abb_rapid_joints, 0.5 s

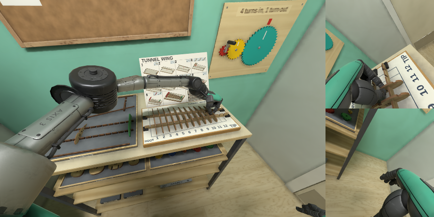R joints 84 111 -125 123 -163 17 -118, 301 -433 711, 0 0 -100, 100 0 0, 96, tips 15 -12 123, 21 106 124, 4 106 125, -13 107 122, -28 104 102. L joints 104 12 -108 64 115 -33 -18, 624 -95 904, 6 -13 -99, -50 85 -14, 0, tips 15 -40 124, 16 -55 126, 6 -45 64, -10 -43 57, -21 -41 52. Torso joints 218. Base. Head 15 30. Camera 155 24 1279, 74 23 -63, 26 -96 -4
T_ROB_R: MoveAbsJ [84.4,111.2,-125.2,122.6,-163.0,16.9,-118.5], vmax, fine, tool0;
T_ROB_R: g_MoveTo 96.0;
T_ROB_R: Set_thumb [15.0,-12.1,123.0];
T_ROB_R: Set_index [21.1,105.7,124.2];
T_ROB_R: Set_middle [4.0,106.3,125.3];
T_ROB_R: Set_ring [-12.5,106.7,121.6];
T_ROB_R: Set_little [-28.1,104.4,102.2];
T_ROB_L: MoveAbsJ [103.6,12.2,-107.8,64.3,115.3,-33.1,-17.8], vmax, fine, tool0;
T_ROB_L: g_MoveTo 0.0;
T_ROB_L: Set_thumb [14.8,-40.2,124.4];
T_ROB_L: Set_index [16.1,-54.7,125.8];
T_ROB_L: Set_middle [6.5,-44.5,64.5];
T_ROB_L: Set_ring [-9.7,-42.7,57.0];
T_ROB_L: Set_little [-21.3,-40.9,52.5];
Set_torso [218.3];
Set_base [0.0,0.0,0.0];
Set_head [15.5,30.4];

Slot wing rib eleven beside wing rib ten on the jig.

T_ROB_R: Set_thumb [14.9,-12.0,123.1];
T_ROB_R: Set_index [21.1,105.6,124.3];
T_ROB_R: Set_ring [-12.6,106.7,121.6];
T_ROB_L: MoveAbsJ [103.4,12.1,-107.7,64.1,115.3,-33.0,-17.9], vmax, fine, tool0;
T_ROB_L: Set_thumb [15.0,-39.3,124.7];
T_ROB_L: Set_index [16.1,-55.9,125.9];
T_ROB_L: Set_middle [6.5,-44.5,64.3];
T_ROB_L: Set_ring [-9.8,-43.0,56.8];
T_ROB_L: Set_little [-20.5,-40.1,53.0];
Set_base [0.0,0.1,0.0];
